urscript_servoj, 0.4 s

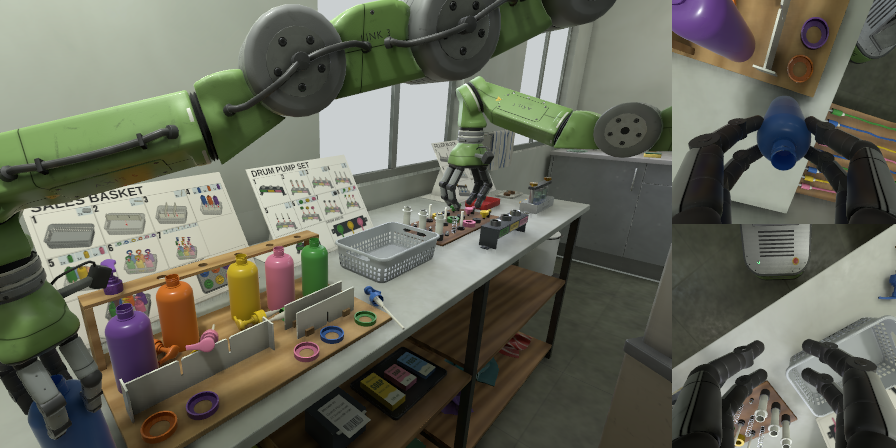R joints -32 -10 81 37 128 138 70, 456 40 1039, 0 0 -100, 0 100 0, 41, tips 18 -29 147, 18 28 147, -18 28 147, -18 -28 147. L joints 95 67 -1 11 154 96 101, 45 795 957, 6 -6 -100, -70 -72 0, 42, tips 19 29 146, 18 -29 146, -18 -29 146, -18 29 146. Torso joints 832. Base. Camera -348 569 1276, 92 -22 -31, -23 -97 0
servoj([-0.5587, -0.1733, 1.4110, 0.6454, 2.2270, 2.4088, 1.2138]) # right
rq_move(173) # right
set_thumb([0.018, -0.029, 0.147]) # right
set_index([0.018, 0.028, 0.147]) # right
set_middle([-0.018, 0.028, 0.147]) # right
set_ring([-0.018, -0.028, 0.147]) # right
servoj([1.6565, 1.1612, -0.0185, 0.1979, 2.6932, 1.6790, 1.7657]) # left
rq_move(170) # left
set_thumb([0.019, 0.029, 0.146]) # left
set_index([0.018, -0.029, 0.146]) # left
set_middle([-0.018, -0.029, 0.146]) # left
set_ring([-0.018, 0.029, 0.146]) # left
set_torso([0.832])
set_base([0.000, 0.000, 0.0000])

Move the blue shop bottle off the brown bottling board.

servoj([-0.5589, -0.1725, 1.3923, 0.6599, 2.2315, 2.4024, 1.2185]) # right
rq_move(171) # right
servoj([1.6646, 1.1096, 0.0104, 0.2419, 2.6790, 1.7241, 1.7384]) # left
rq_move(200) # left
set_thumb([0.018, 0.014, 0.142]) # left
set_index([0.020, -0.007, 0.140]) # left
set_middle([-0.016, -0.007, 0.140]) # left
set_ring([-0.016, 0.008, 0.140]) # left
set_torso([0.836])
set_base([0.000, 0.000, -0.0002])
